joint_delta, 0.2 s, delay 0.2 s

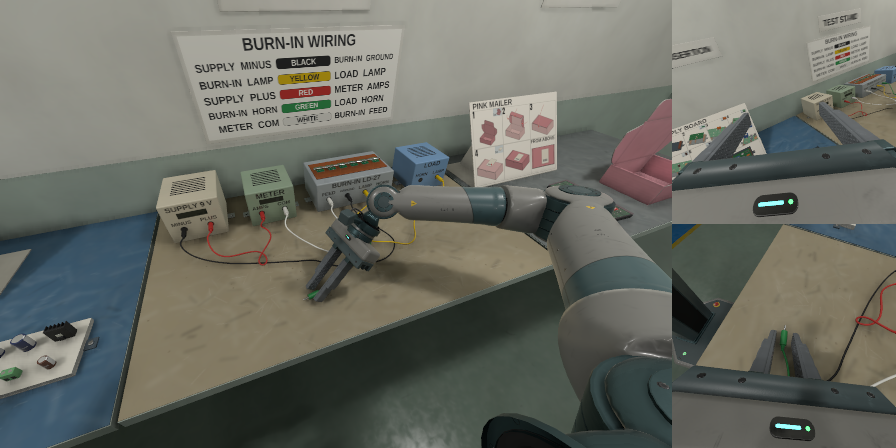R joints 71 55 -83 114 -71 56 -53, 500 -129 18, -12 67 -73, 98 17 0, 29. L joints 6 42 65 127 -83 84 -19, 442 520 327, 91 -40 -7, -41 -90 -11, 128. Torso joints 628. Base. Head -22 40. Camera 132 -31 542, 71 -28 -65, -37 -93 0

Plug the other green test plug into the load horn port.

R505501502502503504503471 B500500500
